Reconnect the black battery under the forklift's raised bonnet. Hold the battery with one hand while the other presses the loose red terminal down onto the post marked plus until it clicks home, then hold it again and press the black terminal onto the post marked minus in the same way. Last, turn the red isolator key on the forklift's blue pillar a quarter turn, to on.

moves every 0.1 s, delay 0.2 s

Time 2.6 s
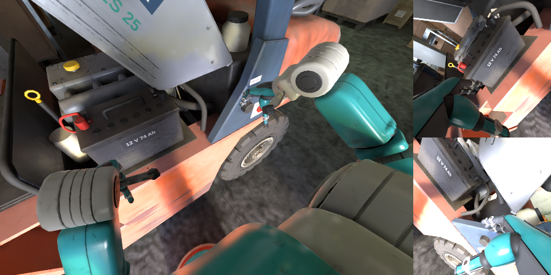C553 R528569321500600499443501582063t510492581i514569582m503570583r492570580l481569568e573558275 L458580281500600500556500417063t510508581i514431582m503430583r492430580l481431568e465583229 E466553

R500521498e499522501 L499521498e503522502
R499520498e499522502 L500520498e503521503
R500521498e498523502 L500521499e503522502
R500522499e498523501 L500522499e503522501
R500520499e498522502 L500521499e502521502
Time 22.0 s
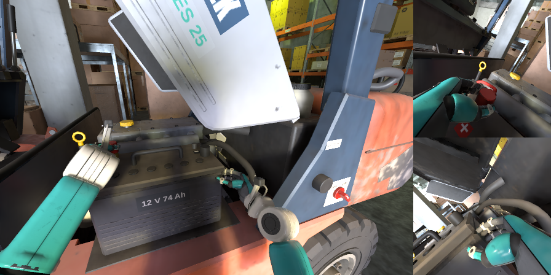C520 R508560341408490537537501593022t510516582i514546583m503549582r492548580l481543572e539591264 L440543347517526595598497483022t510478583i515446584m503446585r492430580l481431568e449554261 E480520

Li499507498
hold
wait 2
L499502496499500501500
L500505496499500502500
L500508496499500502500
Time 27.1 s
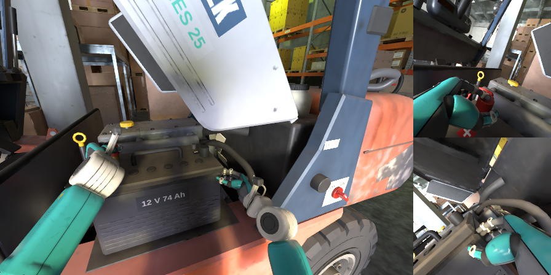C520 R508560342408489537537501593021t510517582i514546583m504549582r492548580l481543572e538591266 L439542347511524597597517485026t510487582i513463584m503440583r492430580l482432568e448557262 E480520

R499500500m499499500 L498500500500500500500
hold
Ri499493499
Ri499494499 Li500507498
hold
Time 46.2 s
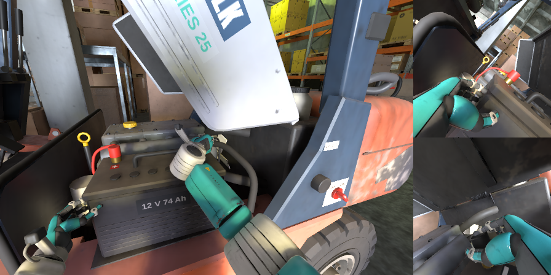C519 R492543368459520589588484544027t509514583i514538584m502563583r492570581l481568568e520557290 L441561318546491588589499454030t510489582i515450583m503447582r492449580l482454572e437586233 E480520

hold
hold
hold
hold
hold
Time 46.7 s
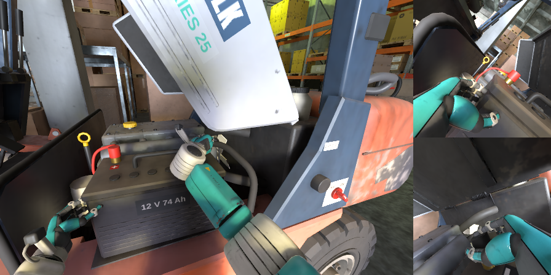C519 R492543368459521589588484544027t509514583i514537583m502563583r492570581l481568568e520557291 L441561318546491588589499454031t510490582i515450582m503447582r492449580l482454572e437586233 E480520

hold
Li499506500r500501500
hold
hold
hold
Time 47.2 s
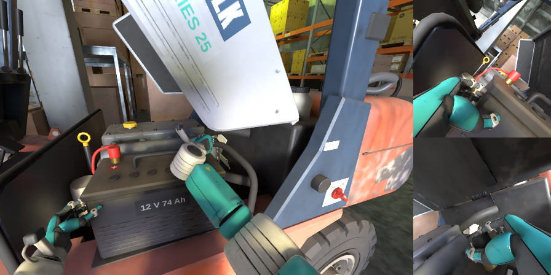C519 R492543368459521589588484544026t509514583i513537583m502563583r492570581l481568568e520557290 L441561318546491588589499454033t510491582i515449583m503447582r492448580l482454572e436586233 E480520

hold
hold
hold
hold
hold
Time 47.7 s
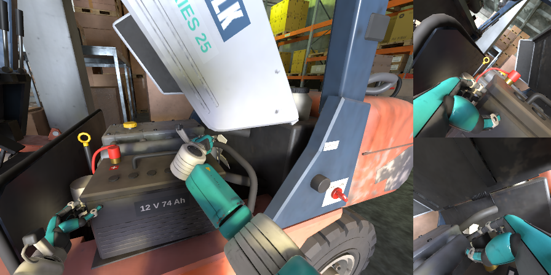C519 R492543368459521589588484544026t509514583i513536583m502563583r492570581l481568568e520557291 L441561318546491588589499454034t510492582i514449583m503446582r492448580l482454572e436586233 E480520

hold
hold
hold
hold
hold
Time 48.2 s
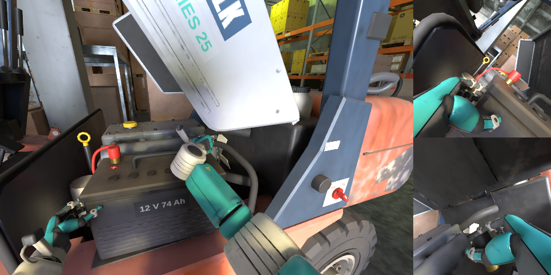C520 R492544368459522589588484545026t509514583i513536583m502563583r492570581l481568568e520556290 L441561317546491588589499454036t511493582i514449583m503446582r492448580l482454572e437586232 E480520

hold
hold
hold
hold
hold
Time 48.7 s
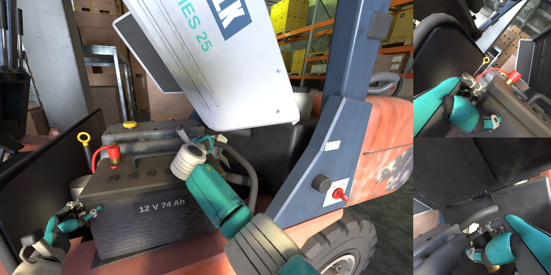C520 R492544368459522589588484545026t509514583i513535582m502563583r492570581l481568568e521557290 L441561317546491588589499454037t510493582i514448583m503445582r492447580l482454572e437586232 E480520

Lr500501500
R500507502
R500502502
R500497502
R500497501
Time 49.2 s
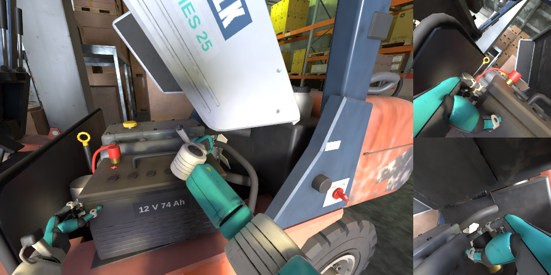C520 R493544368459522588588484545025t509514583i512534582m502563583r492570581l481568568e521557290 L441561317546491588589499454037t511493582i514448583m503445582r492447580l482454572e437586232 E480520

R501499501
Rt501502499
Rt501502498
Rt502503498
Rt501502499m500494500
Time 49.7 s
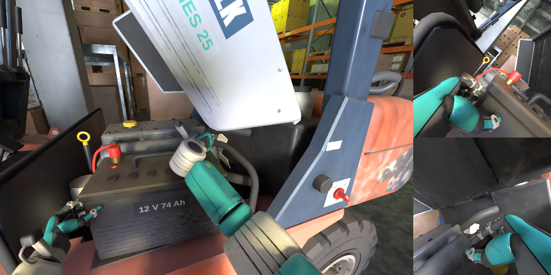C520 R492542368459522588588484545021t510514582i513526578m502563583r492570581l481568568e521556289 L441561317546491588588499453037t511493582i514448583m503445582r492447580l482453572e437586231 E480520

Rt500507501m500484500
Rt498506501m500485502
Rm500484499
R502501501m501483497
Rm501485495
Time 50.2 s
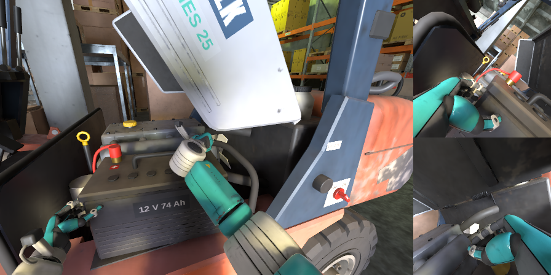C520 R492542368459522588588485545009t510518582i513526579m502548584r492570581l481568568e521556289 L442561317546491588588499453037t511493582i514447583m503445583r492446580l482453572e437586231 E480520

Rt499504499m501482493
Rm501481490
Rm501482488
hold
Rt502504500m500497498
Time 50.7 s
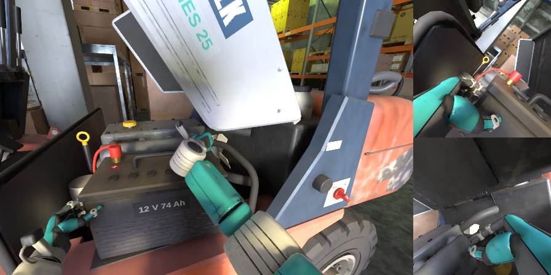C520 R492542368459522589588484545003t509518582i513526579m503535582r492570581l481568568e521555289 L441561317547491588588499453038t511493582i514447583m503445583r492446580l482453572e437586231 E480520

Rt503504500m500500499
Rt504503500m500501499
Rt504492500i501508503m500506500
Rt504482499i501510504m500515501
Rt501484499m500515501
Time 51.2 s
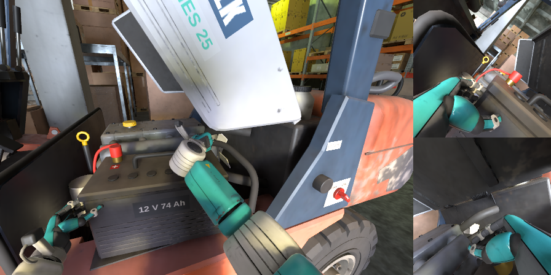C520 R492542368459522588588484545002t511519582i513526579m503536581r492570581l481568568e521555289 L442561317547491588588499453038t511493582i514447583m503444583r492446580l482453572e437586231 E480520

Rt497492499m500516500
Rt496500500m500517499
Rt498503500m500510500
Rt499503500m500501501
Rm500495501
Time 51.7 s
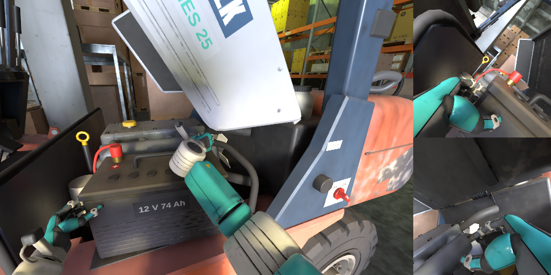C520 R492542368459523588588485545034t510504582i514536583m503559581r492570581l481568568e520555289 L442561317547491588588499453038t511493582i514447583m503444583r492446580l482453572e437586231 E480520

Rt500502500
hold
hold
hold
hold
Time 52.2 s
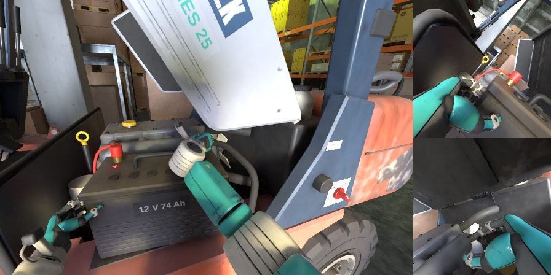C520 R492542368459523588588485545029t510507582i514536583m503556582r492570581l481568568e520555289 L442561317547491588588499453038t511493582i514447583m503444583r492446580l482453572e437586231 E480520

hold
R502500501
hold
hold
hold
R502497497500500501500
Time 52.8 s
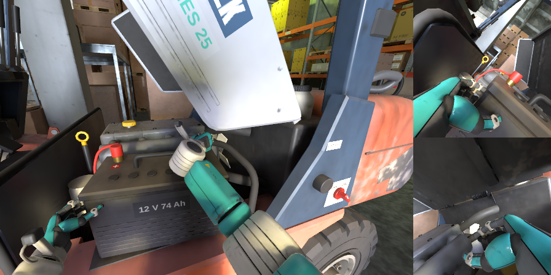C520 R492542368459523588588485545029t510507582i514536583m503556582r492570581l481568568e520555288 L442561317547491588588499453038t511493582i514447583m503444583r492446580l482453572e436586230 E480520

R503494495 L506500505
R505494491501500502500 L505500504
R506495487501500503500e508509500
R507497484501500503500 L504500503499500500500
R507500483 L503501502
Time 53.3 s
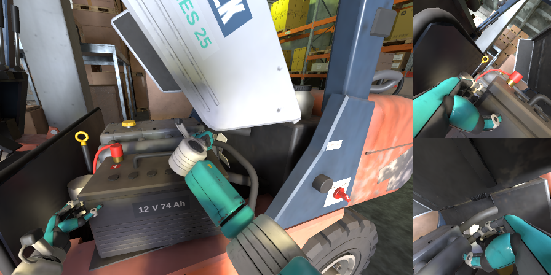C520 R493540365458521589588486545029t510507582i514536583m503556582r492570581l481568568e521557288 L441561317547491588588499453037t511493582i515447583m503445583r492446580l482453572e436586230 E480520

R506501486501500501500 L503501501
R503501491 L502500501
R502500496
hold
hold
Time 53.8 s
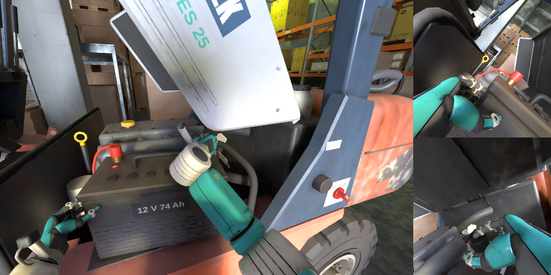C520 R494541358458519589589488545029t510507582i514536583m503556582r492570581l481568568e525563287 L440561316547491588588499453036t512492582i515448583m503446583r492447580l482454572e435585229 E480520

hold
hold
Lt498486498m500505499r500501500
R501499498
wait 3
Rt500503500m500497500
Rt500514500
hold
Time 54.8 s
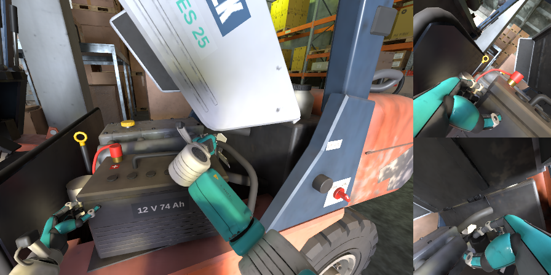C520 R494540358458519589589488545028t510507582i514536583m503556582r492570581l481568568e525563287 L440561316547491588588499453035t511492582i515449583m503447583r492448580l482454572e435585229 E480520

R501500499t500510500m500497500
Rm499496500
Rt500503500m499494500
Rt500505499m499493500
Rt500506499m500492500
Rt500507498m501491499
Rt500508497m501490498
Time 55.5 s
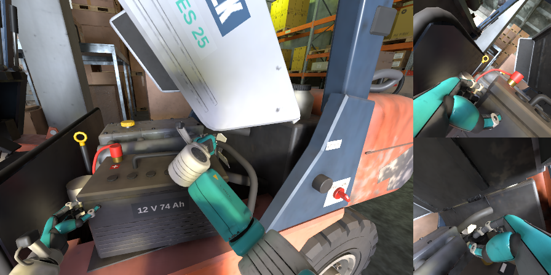C520 R494541358458519589589488544014t510521582i514536583m502554584r492570581l481568568e525563287 L440561316547491588588499453034t511492582i514449583m503447583r492448580l482454572e435585229 E480520

Rt500509496m502490496
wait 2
R501501499
R501504499
R501505499
R502506499t498500501m498498500
R502506500t497499502m496496501
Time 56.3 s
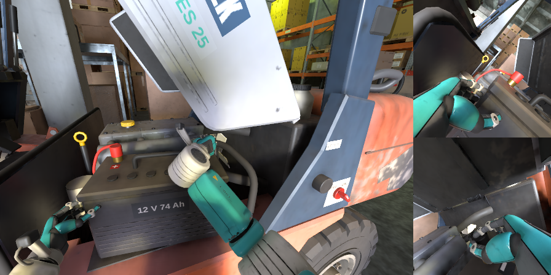C520 R494541358458519589589488544014t511522581i514536583m504554582r492570581l481568568e525564286 L440561316547491588588499453034t511492582i514449583m503447583r492448580l482454572e435585229 E480520

Rt495499502i499498500m495494501
Ri498496499m497490500
Rt500501500i498494499m499489499
R501505501t502501499i498494497
R501507501t504502497i498493496
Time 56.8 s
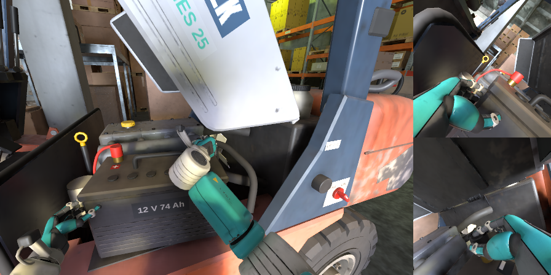C520 R494542358458518589589487544016t507520583i515537583m500555584r491570581l481568568e525564287 L440561317547491588588499453034t511492582i514449583m503447583r492448580l482454572e435586229 E480520

R500509500t505504495i497499498
R500511500t505503495i498497497
R501512500t504506495i498496497
R501514501t502506498i498494498
R502515502t499505498i498491498
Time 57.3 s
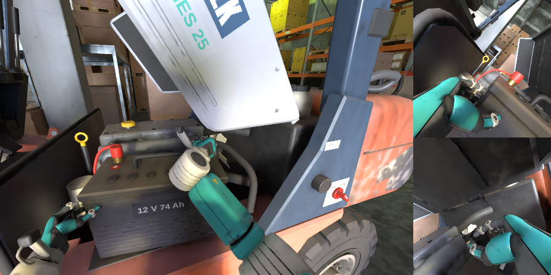C520 R494542358458517589589487544014t512521580i514538582m499554584r491571580l481568568e525565287 L440561317547491588588499453034t511492582i514449583m503447583r492448580l482454572e435586230 E480520

L503501503
R502514504496501501500
hold
hold
hold
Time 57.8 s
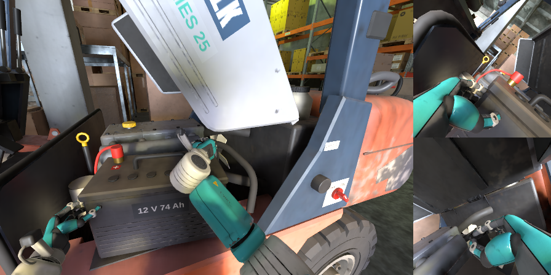C520 R494543359458516589589487544013t513522578i515537583m499554584r491571580l481568568e526566288 L440561317547491588588499453034t511491582i514448583m503446583r492447580l482454572e435586231 E480520

hold
Rt498505498i499499499
Rt496506497i498498499
R502514505t494506497i497496498
Rt492506497i496490497
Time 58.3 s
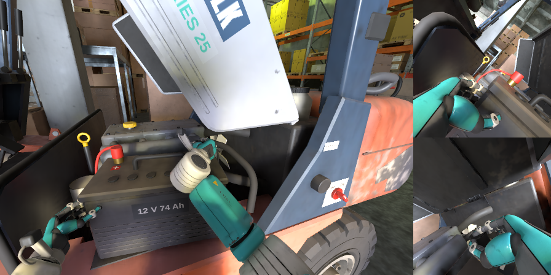C520 R494543359458516589589487544013t513522579i515537583m499553584r491571580l481568568e526566289 L440562317547491588588499453035t511492582i514448583m503446583r492448580l482454572e435586232 E480520

R502510504t491506498
R502506505
R502503505
R502500505
R502498504t501507498
